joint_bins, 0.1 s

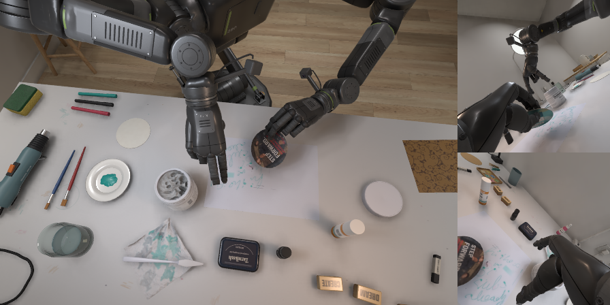R joints 13 127 20 126 -92 69 -97, 490 -343 883, 2 -1 -100, 86 -51 2, 96, tips 15 -12 123, 24 106 124, 6 106 125, -10 40 66, -21 39 59. L joints 109 19 -103 93 -141 -24 -133, 501 -187 824, -3 -82 -57, 2 57 -82, 0, tips 15 -40 123, 23 -53 125, 6 -53 124, -10 -42 56, -22 -41 51. Torso joints 82. Camera 689 -434 1381, -35 21 -91, 59 80 -4

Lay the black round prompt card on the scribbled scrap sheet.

128 128 128 128 128 128 128 255 128 128 128 128 128 128 128 128 128 128 128 128 128 128 128 129 119 125 116 127 124 133 0 128 128 128 128 128 128 128 128 128 128 128 128 128 128 128 128
